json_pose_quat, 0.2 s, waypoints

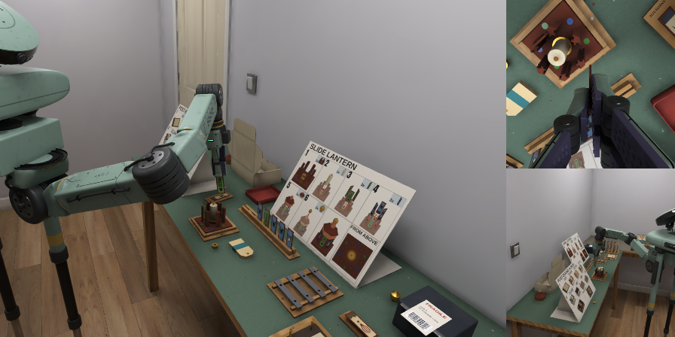R 604 300 1004, 13 2 -99, 1 100 3, 1. Base. Camera 829 -654 1438, -11 91 -39, 99 15 6
{"arm": {"position": [0.604, 0.300, 1.004], "rotation": [0.064, 0.007, 0.998, 0.013], "gripper": 0.001}, "base": [0.000, 0.000, 0.000]}

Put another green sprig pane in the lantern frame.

{"arm": {"position": [0.585, 0.287, 0.982], "rotation": [0.070, -0.072, 0.995, 0.007], "gripper": 0.000}}
